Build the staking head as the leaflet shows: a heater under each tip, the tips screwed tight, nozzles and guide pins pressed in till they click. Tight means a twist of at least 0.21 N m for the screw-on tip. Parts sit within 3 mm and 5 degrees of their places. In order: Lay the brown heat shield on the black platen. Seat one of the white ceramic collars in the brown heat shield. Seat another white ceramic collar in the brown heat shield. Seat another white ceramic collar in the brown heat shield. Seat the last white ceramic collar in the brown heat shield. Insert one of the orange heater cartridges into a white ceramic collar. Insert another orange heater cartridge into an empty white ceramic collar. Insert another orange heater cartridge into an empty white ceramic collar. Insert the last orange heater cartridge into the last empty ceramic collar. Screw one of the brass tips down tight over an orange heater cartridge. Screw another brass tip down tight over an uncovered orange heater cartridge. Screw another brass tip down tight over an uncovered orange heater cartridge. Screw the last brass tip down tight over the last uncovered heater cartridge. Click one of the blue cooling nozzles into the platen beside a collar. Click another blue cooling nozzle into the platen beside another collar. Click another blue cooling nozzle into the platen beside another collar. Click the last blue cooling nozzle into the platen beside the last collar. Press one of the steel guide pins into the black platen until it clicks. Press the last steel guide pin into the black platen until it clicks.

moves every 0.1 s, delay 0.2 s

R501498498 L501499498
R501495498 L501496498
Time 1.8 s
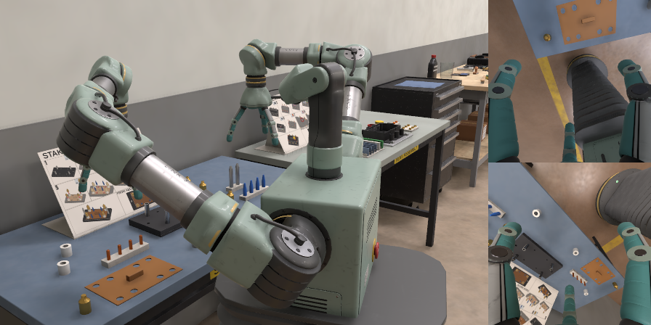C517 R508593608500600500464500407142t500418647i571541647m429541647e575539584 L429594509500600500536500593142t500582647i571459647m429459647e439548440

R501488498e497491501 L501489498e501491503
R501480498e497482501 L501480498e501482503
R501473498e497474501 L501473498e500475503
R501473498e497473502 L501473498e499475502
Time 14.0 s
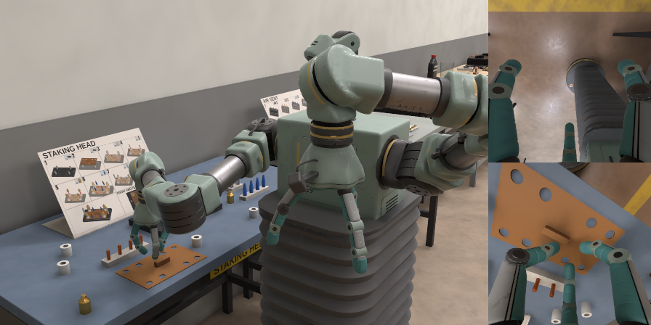C517 R435662559499600500436500423034t500475647i522513647m478512646e465604496 L529584413500600500401500514142t500582647i571459647m429459647e598541423

hold
hold
R501499501
hold
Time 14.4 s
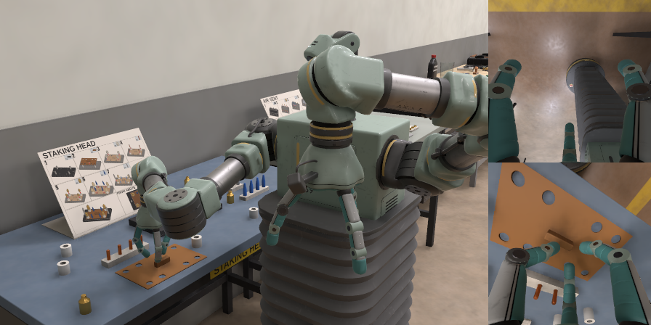C517 R436664559500600500436500423034t500475647i522513647m478512646e465606496 L529584413500600500401500514142t500582647i571459647m429459647e597541423

hold
hold
R499499501
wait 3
R507494508
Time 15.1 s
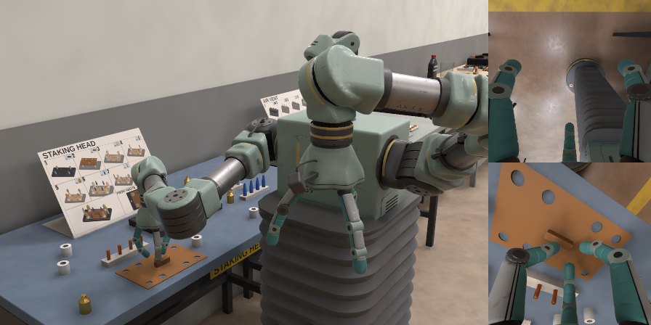C517 R435664559500600501436500423034t500475647i522513647m478512646e465606496 L529584413500600500401500514142t500582647i571459647m429459647e598541423

R513489514499500500500
R518488518
R518492518
R513502513
R508510508
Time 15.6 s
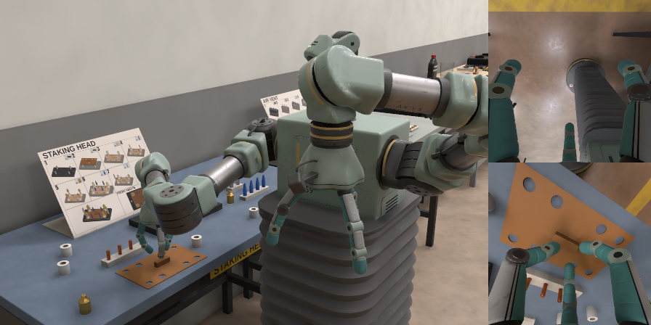C517 R439661563500600500436500423034t500475647i522513647m478512646e461603498 L529584413500600500401500514142t500582647i571459647m429459647e598541423

R503510504
R501506502
hold
R501500501
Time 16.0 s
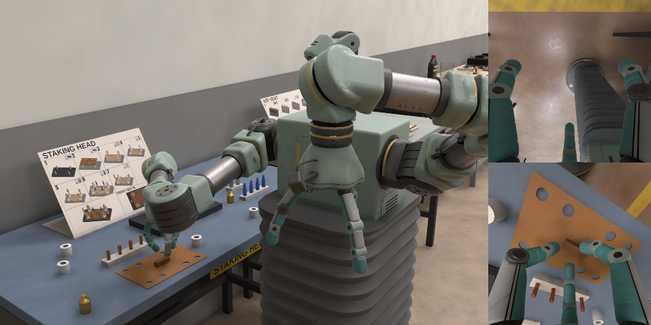C517 R441663566500600500436500423034t500475647i522513647m478512646e460605499 L529584413500600500401500514142t500582647i571459647m429459647e598541423

hold
hold
R501507501
R501514501500501500500
R501518501
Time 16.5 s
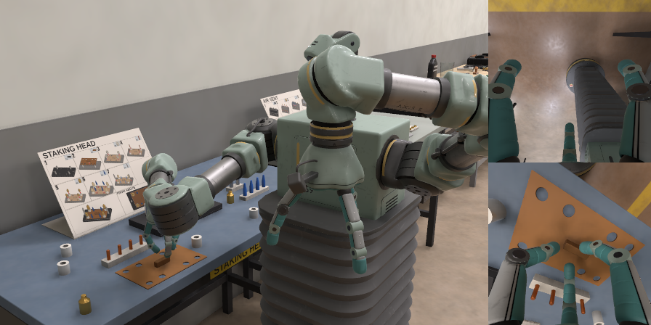C517 R441664566500600500436500423034t500475647i522513647m478512646e460606499 L529584413500600500401500514142t500582647i571459647m429459647e597541423

R501516501
R501510501
hold
hold
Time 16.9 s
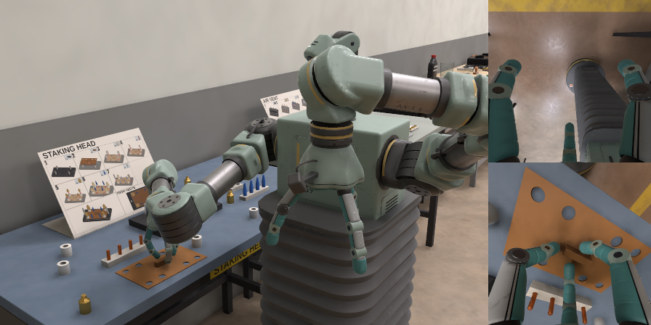C517 R441670566500600500435500424034t500475647i522513647m478512646e462612500 L529584413500600500401500514142t500582647i571459647m429459647e597541423

Rt500504500i496498500m503499500
Rt500505500i495497500m504498500
Rt500505500i495497500m504498500
Rt500505500i495497500m504498500
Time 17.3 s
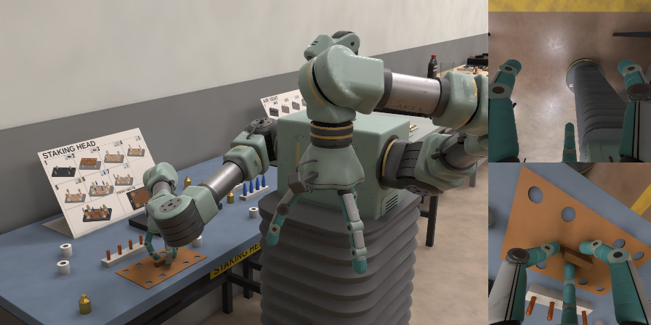C517 R442670566500600500435500424031t500477647i520512647m480512646e462613500 L529584413500600500401500514142t500582647i571459647m429459647e597541423

Rt500505500i495497500m504498500
Rt500505500i495497500m504498500
Rt500505500i495497500m504498500
Rt500500499i495497500m504497500
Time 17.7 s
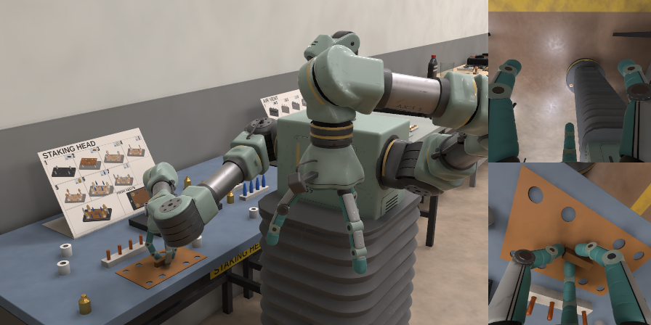C517 R442670566500600500435500424018t500483647i514508647m484509647e462613500 L529584413500600500401500514142t500582647i571459647m429459647e597541423

Rt500506497i493496496m506496497
Rt500515492i482490487m517490489
Rt500523487i473485478m527485480
Rt500524486i471484477m528484478
Rt500522487i472484478
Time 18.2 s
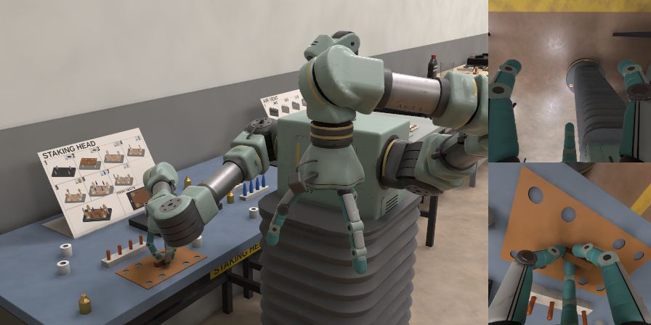C517 R442670566500600500435500424013t500485646i512506647m486507646e462613500 L529584413500600500401500514142t500582647i571459647m429459647e597541423

hold
Rm527485479
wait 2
R500484503e494482498
R501469508
R501456522
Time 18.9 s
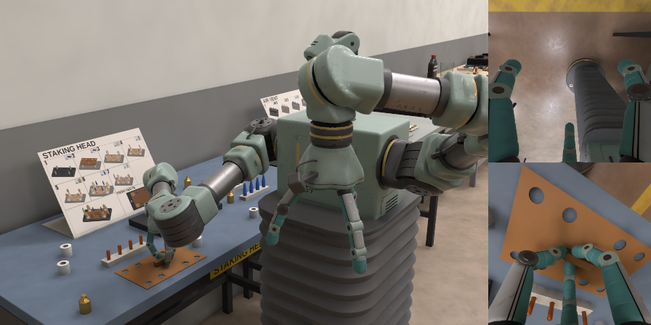C517 R441670566500600500435500424011t500487646i511506646m487507646e462612500 L529584413500600500401500514142t500582647i571459647m429459647e597541423

R503452538
R503457556
R505464569
R505474576
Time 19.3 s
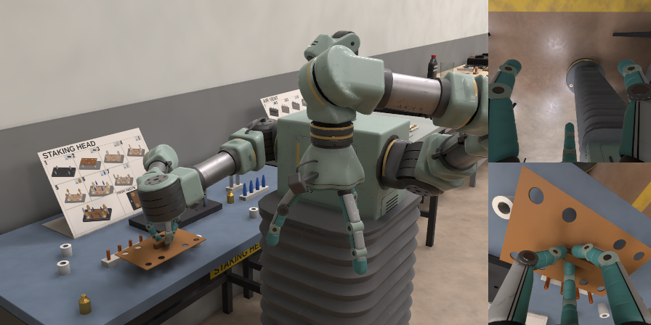C517 R441657573500600500435500424010t500487646i511506646m487507646e453600503 L529584413500600500401500514142t500582647i571459647m429459647e598541423

R505480580
R506485581
R506486581501499500500
R506487581
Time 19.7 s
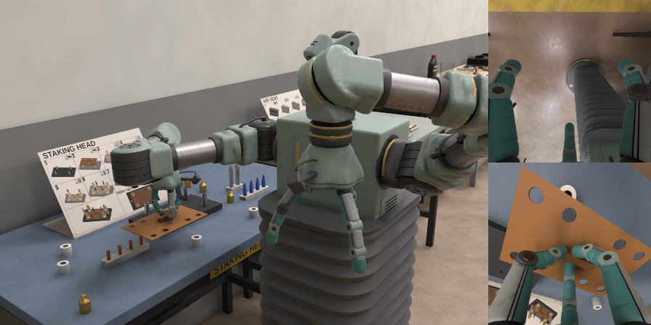C517 R441649598500600499435499424010t500487646i511506646m487507646e434587527 L529584414500600500401500514142t500582647i571459647m429459647e598541423

R506487581
R506488581
R506489579
R506496571
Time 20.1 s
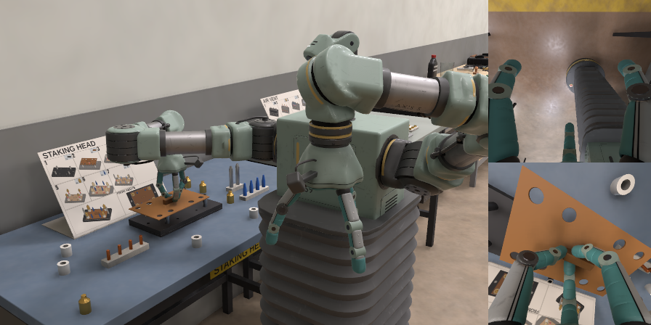C517 R441645625500600500436500423010t500487646i511506646m487507646e424582555 L529584414500600500401500514142t500582647i571459647m429459647e597541422

R506504559
R504514540
R502519522
R502516509
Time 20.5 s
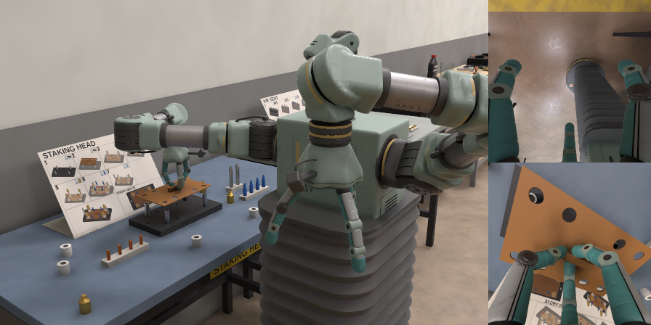C517 R442645648500600500436500423010t500487646i511506646m487507646e423582580 L529584414500600500401500514142t500582647i571459647m429459647e597541422

hold
Ri472485478m528486479
R502499500
hold
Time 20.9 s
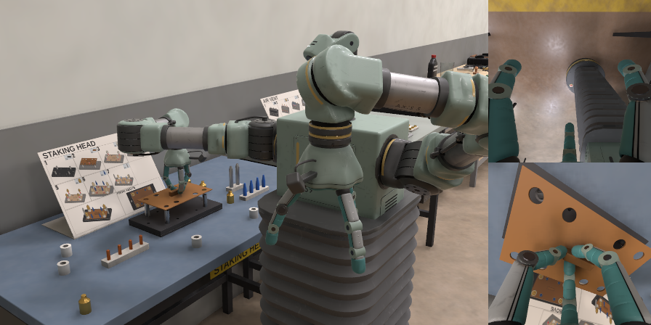C517 R442650651500600500436500423010t500487646i511506646m487507646e423585585 L529584413500600500401500514142t500582647i571459647m429459647e597541422

hold
hold
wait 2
R502497499
hold
